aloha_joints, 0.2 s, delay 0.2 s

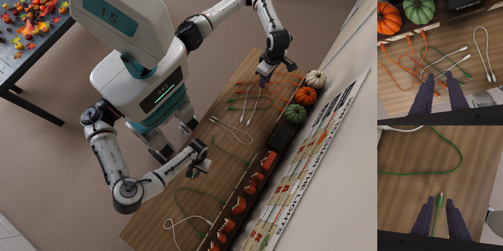R joints 103 18 -121 111 88 -75 165, 388 -123 68, 7 -24 -97, -96 -27 -1, 26. L joints 122 81 -108 120 99 -96 39, 369 370 232, 6 0 -100, 0 -100 0, 26. Torso joints 382. Base. Camera 525 -169 1123, -28 18 -94, 72 69 -9
[2.133, 1.407, -1.889, 2.094, 1.730, -1.680, 0.684, 0.20, 1.800, 0.318, -2.115, 1.944, 1.534, -1.302, 2.884, 0.21, 0.382, 0.000, 0.000, 0.000]

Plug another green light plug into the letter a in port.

[2.132, 1.406, -1.889, 2.093, 1.730, -1.680, 0.683, 0.20, 1.782, 0.308, -2.119, 1.921, 1.538, -1.304, 2.898, 0.21, 0.382, 0.000, 0.000, 0.000]
